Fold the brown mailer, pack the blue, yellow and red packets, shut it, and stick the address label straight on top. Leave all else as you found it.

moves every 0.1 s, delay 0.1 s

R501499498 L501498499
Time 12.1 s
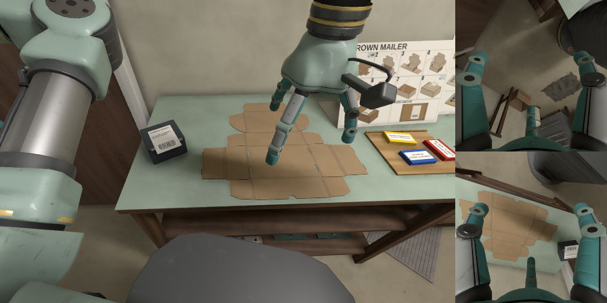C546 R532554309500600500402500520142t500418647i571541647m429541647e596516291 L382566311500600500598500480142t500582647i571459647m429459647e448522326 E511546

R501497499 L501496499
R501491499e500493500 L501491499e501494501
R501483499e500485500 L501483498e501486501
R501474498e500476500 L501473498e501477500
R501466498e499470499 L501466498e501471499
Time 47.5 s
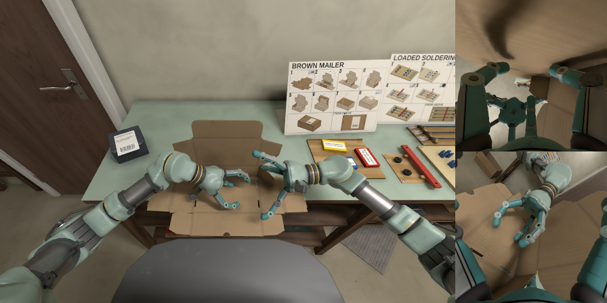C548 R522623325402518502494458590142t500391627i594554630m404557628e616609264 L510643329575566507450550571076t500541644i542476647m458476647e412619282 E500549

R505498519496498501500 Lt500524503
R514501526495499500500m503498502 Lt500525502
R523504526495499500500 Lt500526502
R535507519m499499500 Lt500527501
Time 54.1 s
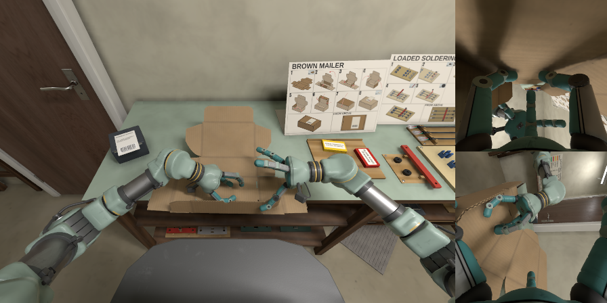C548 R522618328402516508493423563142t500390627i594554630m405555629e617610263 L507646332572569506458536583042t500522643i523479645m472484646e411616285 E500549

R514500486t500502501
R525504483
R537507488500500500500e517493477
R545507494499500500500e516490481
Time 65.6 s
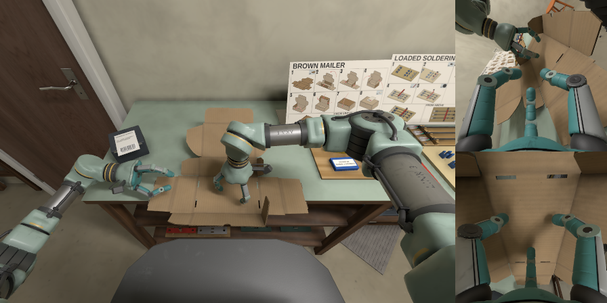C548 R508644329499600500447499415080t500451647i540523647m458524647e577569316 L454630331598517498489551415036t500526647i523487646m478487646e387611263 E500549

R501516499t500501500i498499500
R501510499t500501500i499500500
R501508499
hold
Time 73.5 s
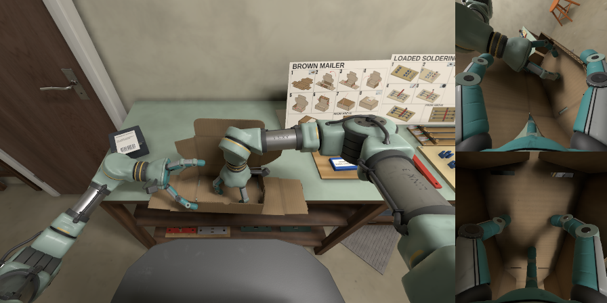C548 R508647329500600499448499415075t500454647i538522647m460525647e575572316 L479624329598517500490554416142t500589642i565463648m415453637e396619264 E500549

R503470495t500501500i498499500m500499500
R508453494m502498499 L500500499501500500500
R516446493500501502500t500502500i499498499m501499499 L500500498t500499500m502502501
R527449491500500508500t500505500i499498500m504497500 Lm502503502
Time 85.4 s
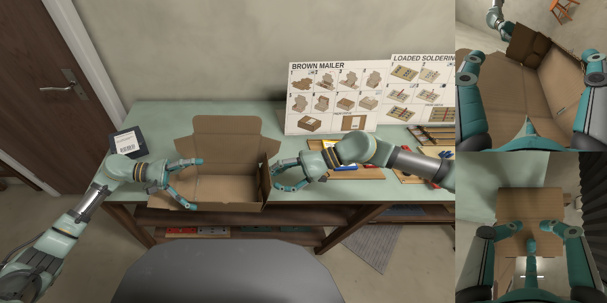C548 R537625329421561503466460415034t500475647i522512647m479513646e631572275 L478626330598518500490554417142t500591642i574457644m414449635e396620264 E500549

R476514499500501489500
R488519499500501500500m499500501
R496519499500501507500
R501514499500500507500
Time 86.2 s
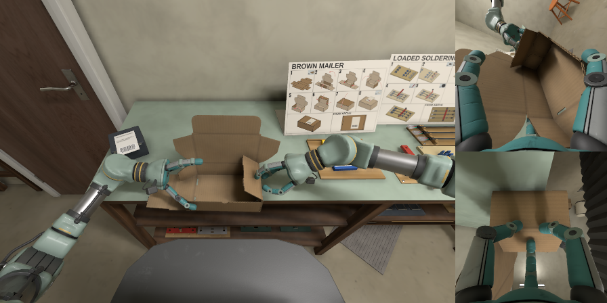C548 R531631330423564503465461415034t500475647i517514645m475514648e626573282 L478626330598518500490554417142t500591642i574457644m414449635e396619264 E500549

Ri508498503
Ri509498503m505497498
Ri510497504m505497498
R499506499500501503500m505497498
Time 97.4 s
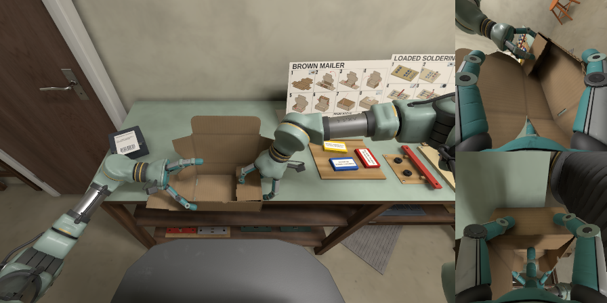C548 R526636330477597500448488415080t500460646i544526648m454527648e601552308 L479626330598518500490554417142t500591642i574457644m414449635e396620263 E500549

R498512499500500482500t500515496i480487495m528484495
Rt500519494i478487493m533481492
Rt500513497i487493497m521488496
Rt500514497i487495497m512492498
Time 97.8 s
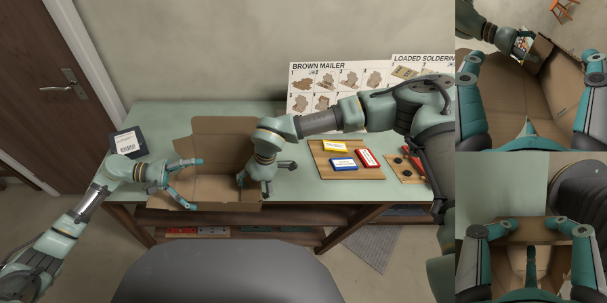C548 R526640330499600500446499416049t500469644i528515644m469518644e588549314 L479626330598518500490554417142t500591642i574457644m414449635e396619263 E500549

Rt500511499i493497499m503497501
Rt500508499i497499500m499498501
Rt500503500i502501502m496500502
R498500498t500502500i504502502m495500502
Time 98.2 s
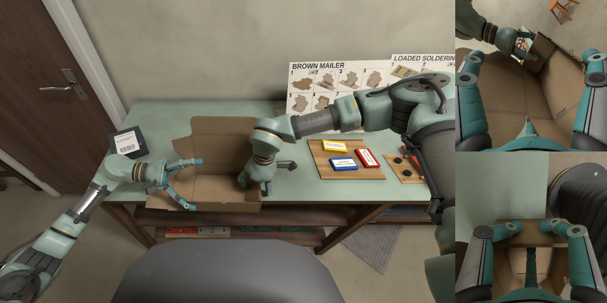C548 R527640330500600500446500416037t500475645i522511643m475515645e587549314 L478626330598518500490554417142t500591641i574457644m414449635e396619263 E500549

R500502498t500501500i504502502m496500501
R502505498t500506498i499500500m502497500
R503507498t501516494i485494494m515490494
R505508498t501521490i478490488m523485489
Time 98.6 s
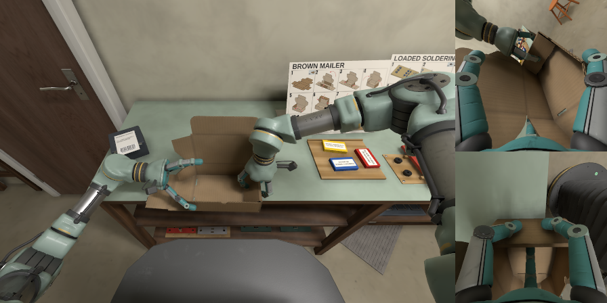C548 R527641330500600500446500416042t500474645i526512645m471515646e587549314 L478626330598518500490554417142t500591641i574457644m414449635e396619263 E500549

R505508498i482491490
R504506498t501519492i485493493m521487490
R504506497t501518492i489496496m522485489
Rt501518492i490497497m523483488
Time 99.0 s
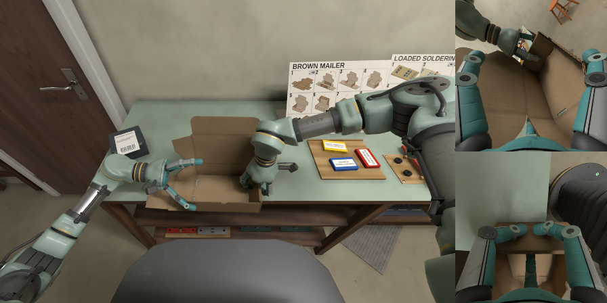C548 R528642330500600500446500416020t500484642i512503638m478512643e589551314 L478626330598518500490554417142t500592641i574457644m414449635e396619263 E500549

Rt501517491m524481486
Rt501517490i491498496m525480485
hold
Rt501517490m524479484
Ri492500497
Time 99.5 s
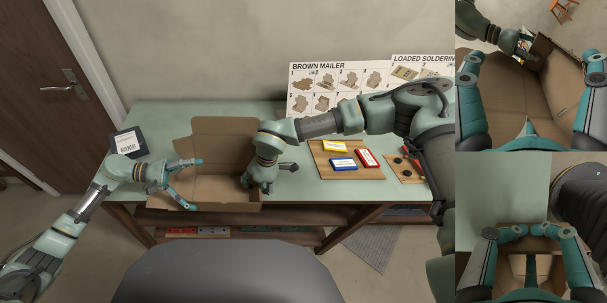C548 R528642331499600501446500416017t500486642i510501639m478513644e589551314 L478626330598518500490554417142t500592641i574457644m414449635e396619264 E500549

hold
Rm524478484
hold
Ri493500497m523477485
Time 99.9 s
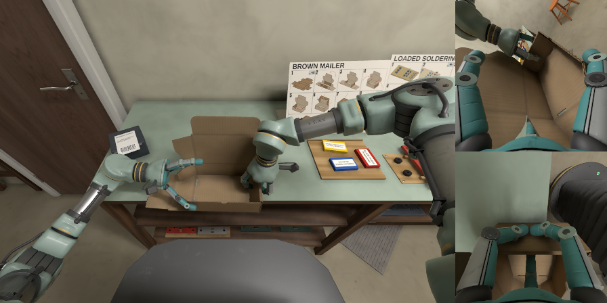C548 R528642330499600501446500416016t500486642i510501639m478512643e590551314 L478626330598518500490554417142t500592641i574457644m414449635e396619264 E500549

hold
hold
Ri494501498m522477484
hold
hold
hold
Rt500518490i494502499m522476484
hold
hold
hold
Rt500518489i495503499m522475483
hold
hold
Rt500519488i496503499m522474483
hold
Ri497504500
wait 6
Ri498504501m523474482
hold
hold
R502509497
R502514497
R502518497t500515491i487497491m528486485
R502522497
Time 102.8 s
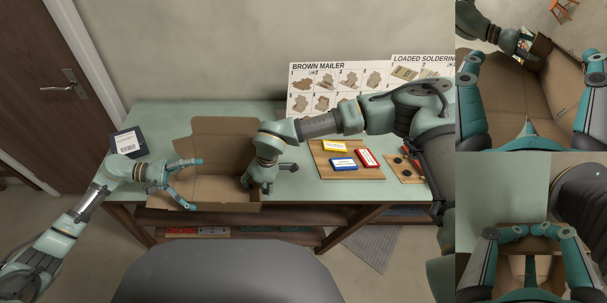C548 R528643330499600501447500415016t500487642i510501640m477511643e590551314 L478626330598518500490554417142t500592641i574457644m414449635e396619264 E500549

R502526497
R502528496
Rt500512494i489499495m528483487
R501526495
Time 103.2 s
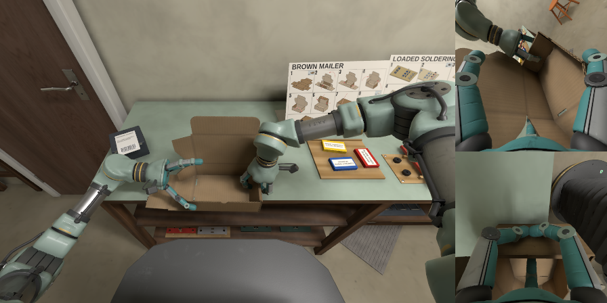C548 R528644332497600502446500416014t500489640i508499636m477514642e590553315 L478626331598518500490555417142t500592641i574457644m413449635e396619265 E500549

hold
hold
hold
hold
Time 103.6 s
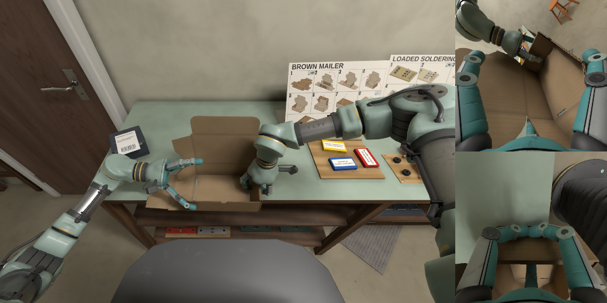C548 R528646332497600502446500416015t500489640i507498636m476514642e590554315 L478626331598518500490554417142t500592641i574457644m414449635e396619265 E500549

hold
R501513495
R501508495
R501503495
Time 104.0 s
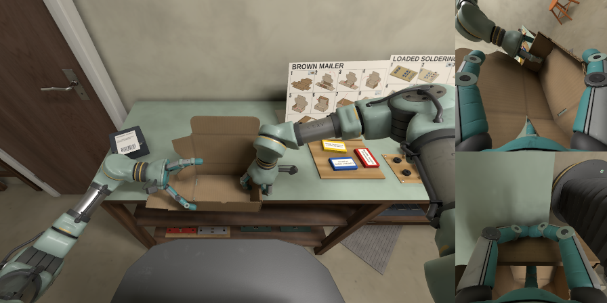C548 R528646332498600502446500416014t500489640i507498636m477514642e590554315 L478626331598518500490554417142t500592641i574457644m414449635e396619265 E500549

R501499495
R500496495
R500495495t500516493i488498494m525485487
R499494496t500517491i487497493m519488489
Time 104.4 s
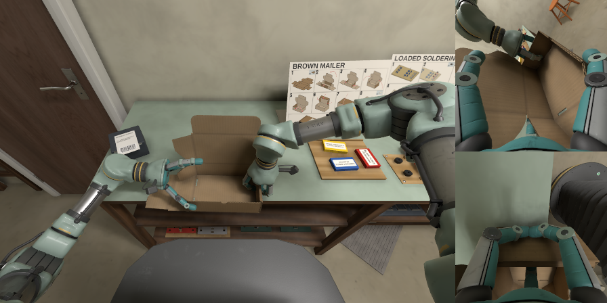C548 R529645330500600500446500416004t500490640i506499637m488507641e589553313 L478626330598518500490554416142t500592641i574457644m415450636e396619263 E500549

Rt500518491m520487488
Rt500519489i485495491m522485485
Rt500520489i484494490m523484484
hold
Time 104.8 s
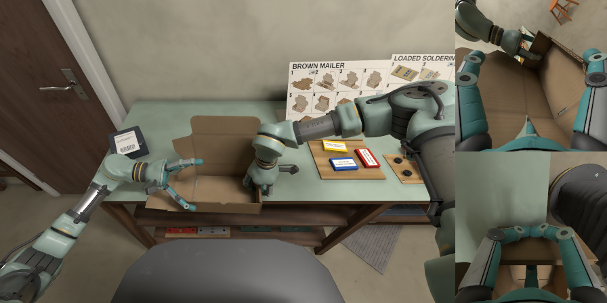C548 R529645330500600500446500416004t500492643i506501639m487509643e589552314 L478626329598518500490554417142t500592641i574457644m415450636e396619263 E500549

Rt500518489i483493489m526484482
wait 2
R499502498
R499506498
R499509498
R499511498
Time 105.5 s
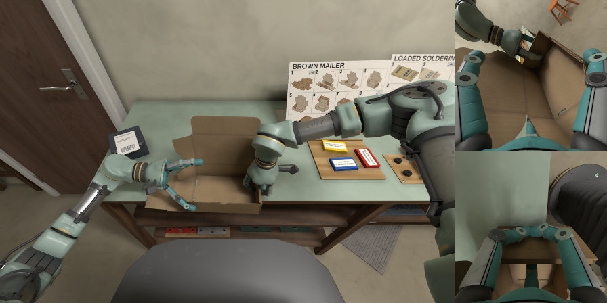C548 R529645330500600500446500416003t500493643i506501640m488509644e589552314 L478626329598518500490554417142t500592641i574457644m415450636e396619263 E500549

R499511498
R499511498
hold
hold
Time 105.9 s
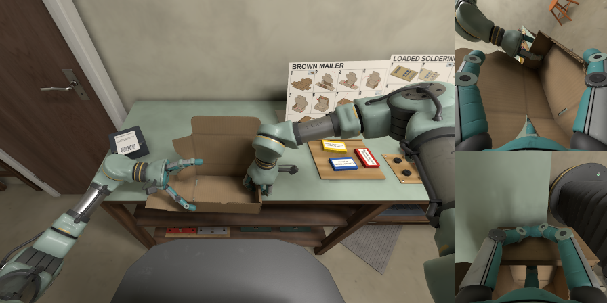C548 R529645331500600501446500416003t500493643i506501640m488509644e589553315 L478626330598518500490554417142t500592641i574457644m415450636e396619264 E500549

R499509498t500513492i489496493m519486487
R499507497t500508496i494498497m512491493e494504502
R498506497t500503499i498499499m505497498e495501502
R498504496t500499500i501500500m500500501e494502502
R497502496t500498500i502501500m499501500
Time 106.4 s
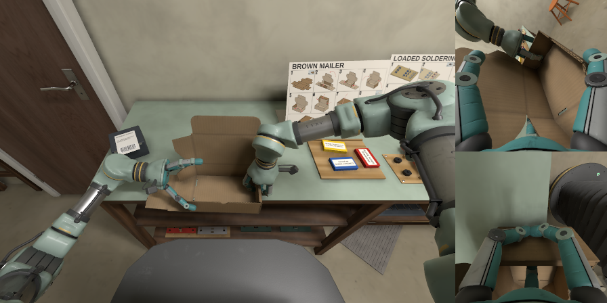C548 R529645330500600500446500416005t500492644i507501640m487510644e589552315 L478626330598518500490554417142t500592641i574457644m415450636e396619264 E500549

R497498497t500501499i499500500m501500500
R497496497t500500499i500501500m500501499
R497494497500500501500t500496500i503503501m497502500
R497488497t500484501i515511504m487506501
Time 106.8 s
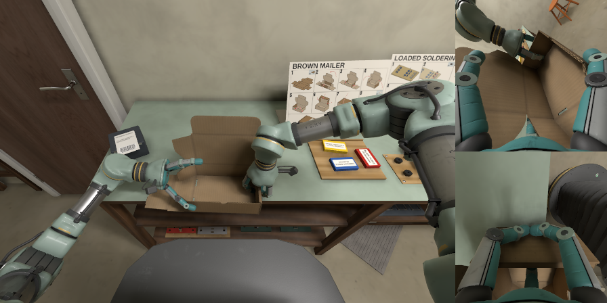C548 R528646329500600500446500416009t500488644i508501640m486511644e588552314 L478626330598518500490554416142t500592641i574457644m415450636e396619263 E500549

R498482498t500488502i513511506m491503502
R499475498t500481501i520517505m488505502
R500472498t500486501i516514503m495502501
R500470498i512509501m494503500
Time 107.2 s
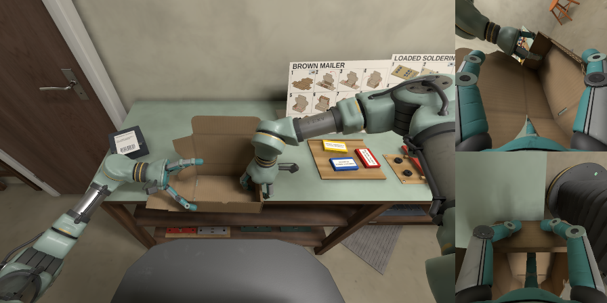C548 R528640329500600500446500416045t500469646i526515646m474515646e589550314 L479626329598518500490554417142t500591642i574457644m415450636e396619263 E500549

R500470499i504501500m495502500
R499470499i500498500m496502500
R498471499t500498500i501499500m495503500
R493476499i501500500
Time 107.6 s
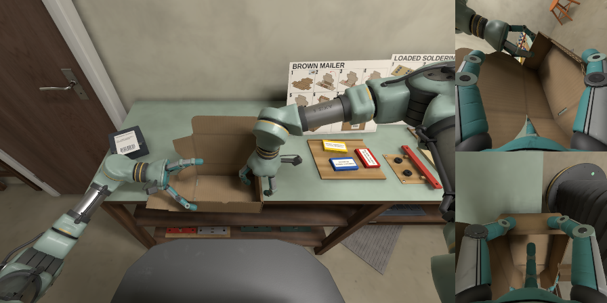C548 R527631329500600500446500416058t500463646i533519647m469518646e590544313 L479626330598517500490554417142t500591642i574457644m415450636e396620263 E500549

R488483499t500497500i502501500m497502500
R484494499
R485504500
R490512499
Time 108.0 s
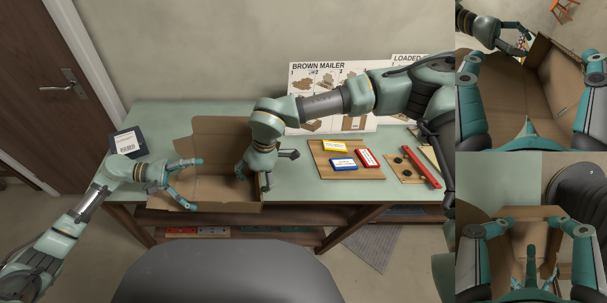C548 R524627329500600500446500416064t500460646i535520647m466520646e588540313 L479626330598517500490554417142t500591642i574457644m415450636e396620263 E500549

R495516499
R499512499
hold
R501508499t500500501i500501501
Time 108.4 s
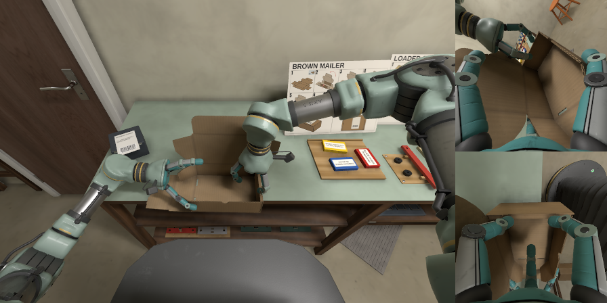C548 R522629329500600500446500416065t500459646i535520646m465520646e585542315 L479626330598517500490554417142t500591642i574457644m415450636e396620264 E500549

hold
hold
Ri500501502
L496499501499500501500t500499501m501501501
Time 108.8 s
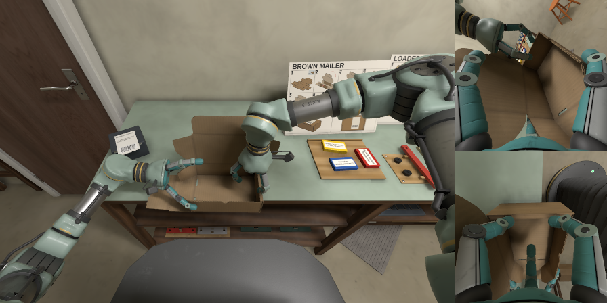C548 R522629330501600500446501416065t500460646i535520646m465520646e584542316 L479626330598517500490554417142t500591642i574457644m415450636e397620264 E500549

L488501503498501502500t500499500m500500501
L480502505496502504500t500501499m499500499
L475504506496503505500
Rt500499501i499502502 L473505506496502507500m501501501
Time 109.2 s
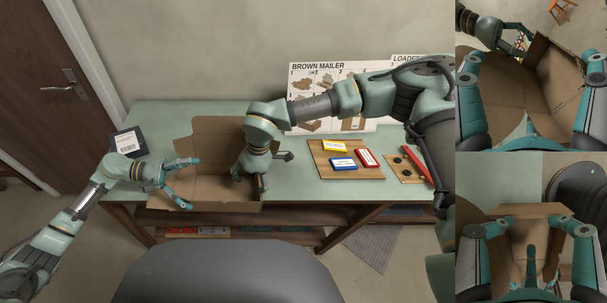C548 R521629330501600500446500416064t500460646i535520646m465520646e584542316 L475627331598520499488552415142t500591641i574457644m414450636e395618265 E500549

L474508504498502510500i502499499m503502503
L479508502499501510500i505497496m505503504
L487506500m505503504
hold
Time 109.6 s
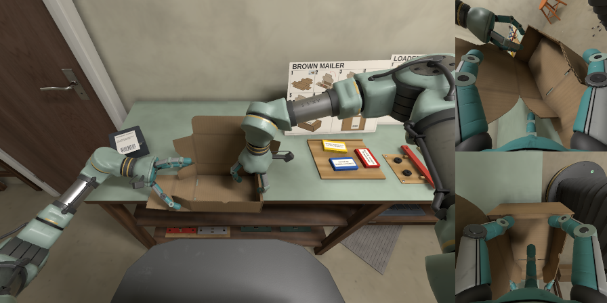C548 R522629330501600500446500416064t500460647i535520646m465520646e584542316 L467629332596529496482549414142t500592641i577456642m417452639e390613267 E500549

Li502499499
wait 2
Ri499503502
hold
L502499500
hold
Rt500498500
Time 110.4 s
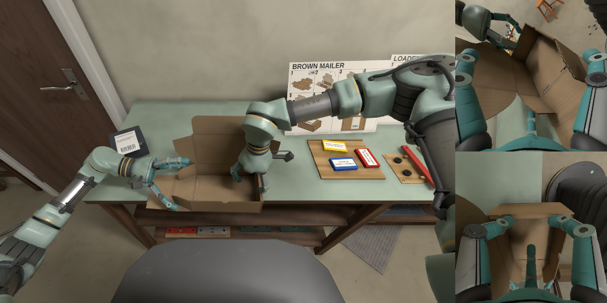C548 R522629330501600500446500416064t500460647i535520647m465520646e584542316 L466630332595530496481548414142t500592641i580454641m420454641e389612267 E500549

L502499500
hold
Rt500498501
Ri500504502
Lm502501501
Lt500496502i495503503m507504504
L500500500t500497502i497502502m504502503
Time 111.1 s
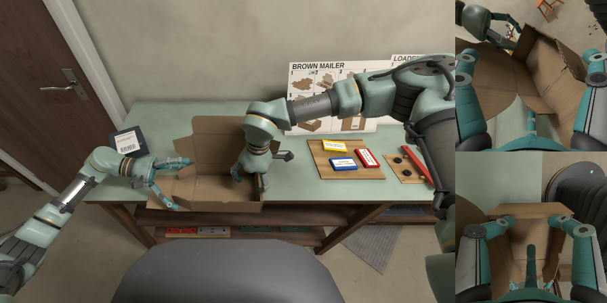C548 R522629330501600499446500416064t500460647i535520647m465520646e584542316 L466630332595530496481548414142t500592641i580454641m420454641e390612267 E500549

Lt500499500i499500500m501500500
L500501499t500496502i494503503m506503503
L500501499t500498501i498501501m503502502
Ri500505501 L499501499t500497502i498501502
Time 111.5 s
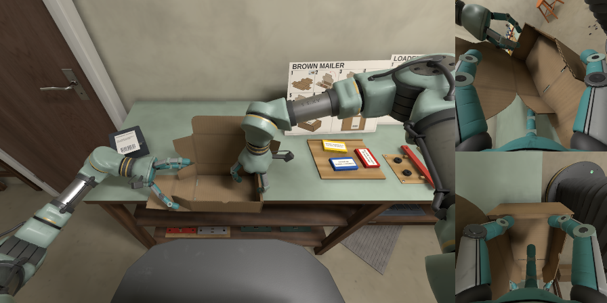C548 R522629330501600499446500416064t500460647i535520647m465520646e584542316 L466630333595530496481548414142t500589642i576456643m425456643e390612267 E500549

Lt500497502i499501501m502501502
L499501499t500493503i495503503m503502501
L500501499500499500500t500496502i497502502m504503501
Ri500505502 L500501499t500496502i495503502m504502501
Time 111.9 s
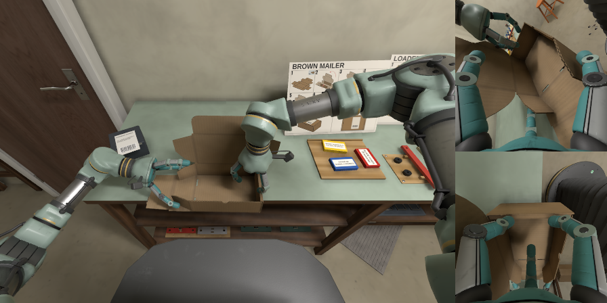C548 R522629330501600500446500416064t500460647i535520646m465520646e584542316 L465631332595530496481548414142t500584645i573458645m428459646e389612267 E500549

L500501500t500498501i494503501m504502500
Rt500497500 Lt500494500m504502500
L499501500t500496500i496503500m504502500
L500501499500500501500t500496500i496502500m504502500
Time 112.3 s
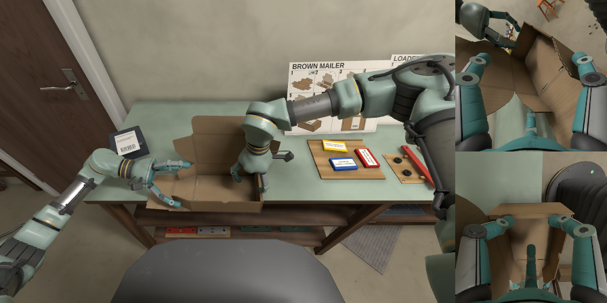C548 R522629330501600500446500416064t500460647i535520646m465520646e584542316 L465632332595530497482548414138t500579647i566462647m434462647e389612267 E500549

Lt500497500i496502500m504502500
Rt500497501 L502501499500500502500t500493500i496502500m503502500
Ri500506502 L502501499500500503500t500496500i497502500m503502500
L503501500500500503500t500502500i497502500m504502500
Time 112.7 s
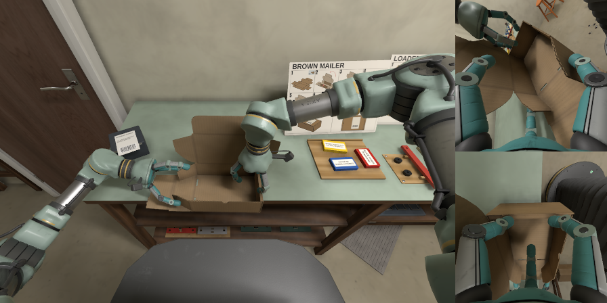C548 R522629330501600499446500416064t500460646i535520646m465520646e584542316 L465632332595531497482548414128t500573647i561464647m439464647e389612266 E500549

L503500500500500503500i497502500m499500500
L503501500500500503500i497502500
L503501499500500503500i497502500
L503501499500500503500i496502500
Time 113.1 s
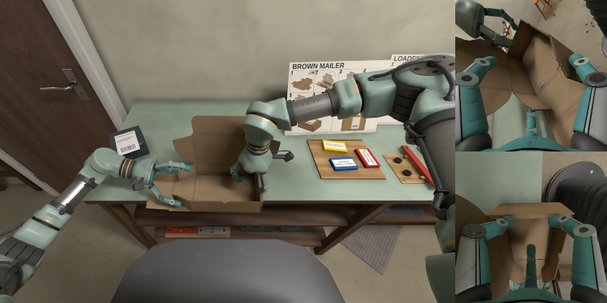C548 R522629330501600499446500416064t500460646i535520646m465520646e584542316 L466633332594534497480547414126t500575647i558467647m439465647e389612267 E500549

L503501499500500503500i496502500
L503501500500500503500i496502500
L503501500500500503500i496502500
Ri500507502 L504501499500500503500i496502500
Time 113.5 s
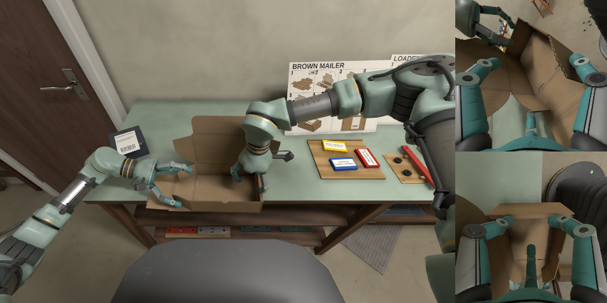C548 R522629330501600499446500416064t500460646i535520646m465520646e584542316 L466634332593537497479547414123t500576647i553469647m438464647e389611267 E500549

L506501499500500503500i496502500
L508501499i496503500
L511501499i496503500
L514500499i496503500
